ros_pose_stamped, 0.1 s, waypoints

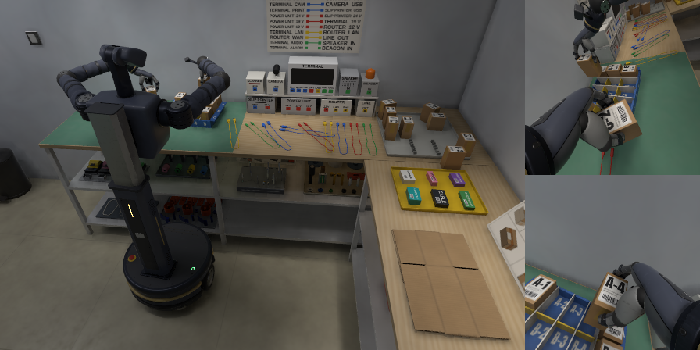R 770 -66 218, 17 27 -95, 98 0 17, 75, tips 14 3 125, 23 94 126, 6 92 125, -10 43 56, -22 41 51. L 537 180 233, -20 -16 -97, -61 80 0, 48, tips 15 -15 124, 23 -78 125, 7 -78 125, -10 -43 56, -22 -42 51. Base. Camera -1180 -889 1091, 76 18 -62, 21 -98 -3
right_pose: {position: {x: 0.7699, y: -0.0661, z: 0.2181}, orientation: {x: -0.689, y: -0.706, z: -0.157, w: 0.035}}
right_gripper: {position: 0.0751}
right_thumb: {thumb_x: 0.0141, thumb_y: 0.0033, thumb_z: 0.1247}
right_index: {index_x: 0.0235, index_y: 0.0943, index_z: 0.1257}
right_middle: {middle_x: 0.0059, middle_y: 0.0925, middle_z: 0.1254}
right_ring: {ring_x: -0.0097, ring_y: 0.0433, ring_z: 0.0555}
right_little: {little_x: -0.0221, little_y: 0.0415, little_z: 0.0506}
left_pose: {position: {x: 0.5371, y: 0.1801, z: 0.2328}, orientation: {x: 0.316, y: -0.940, z: 0.043, w: 0.123}}
left_gripper: {position: 0.0477}
left_thumb: {thumb_x: 0.0151, thumb_y: -0.0150, thumb_z: 0.1239}
left_index: {index_x: 0.0235, index_y: -0.0777, index_z: 0.1253}
left_middle: {middle_x: 0.0068, middle_y: -0.0778, middle_z: 0.1252}
left_ring: {ring_x: -0.0101, ring_y: -0.0431, ring_z: 0.0559}
left_little: {little_x: -0.0219, little_y: -0.0419, little_z: 0.0511}
base: {forward: 0.0000, left: 0.0000, turn_left: 0.000}

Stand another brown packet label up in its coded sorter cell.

right_pose: {position: {x: 0.7698, y: -0.0664, z: 0.2186}, orientation: {x: -0.691, y: -0.706, z: -0.155, w: 0.037}}
right_gripper: {position: 0.0606}
right_thumb: {thumb_x: 0.0158, thumb_y: 0.0290, thumb_z: 0.1226}
right_index: {index_x: 0.0231, index_y: 0.0853, index_z: 0.1267}
right_middle: {middle_x: 0.0051, middle_y: 0.0784, middle_z: 0.1238}
right_ring: {ring_x: -0.0099, ring_y: 0.0427, ring_z: 0.0556}
right_little: {little_x: -0.0218, little_y: 0.0415, little_z: 0.0505}
left_pose: {position: {x: 0.5390, y: 0.1698, z: 0.2332}, orientation: {x: 0.275, y: -0.953, z: 0.037, w: 0.126}}
left_gripper: {position: 0.0332}
left_thumb: {thumb_x: 0.0177, thumb_y: -0.0401, thumb_z: 0.1192}
left_index: {index_x: 0.0227, index_y: -0.0646, index_z: 0.1233}
left_middle: {middle_x: 0.0063, middle_y: -0.0656, middle_z: 0.1220}
left_ring: {ring_x: -0.0102, ring_y: -0.0434, ring_z: 0.0557}
left_little: {little_x: -0.0212, little_y: -0.0410, little_z: 0.0518}
base: {forward: 0.0001, left: 0.0000, turn_left: 0.000}
